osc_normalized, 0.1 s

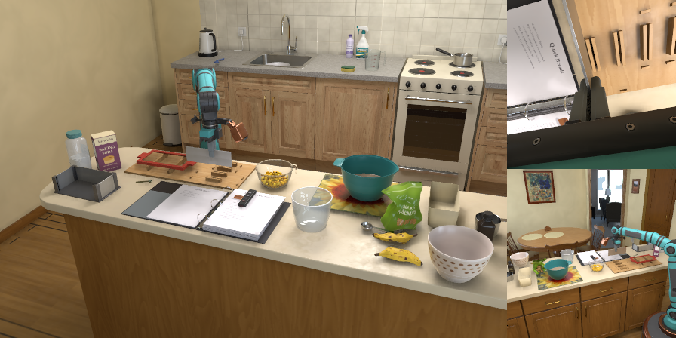R 602 406 1054, 0 0 -100, -99 -13 0, 2. Base. Camera 2072 1460 1851, -78 -45 -44, -49 87 -4

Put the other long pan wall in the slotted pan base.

[0.109, -0.140, 0.004, 0.000, 0.000, 0.000, 0.99, 0.000, 0.000, 0.000]
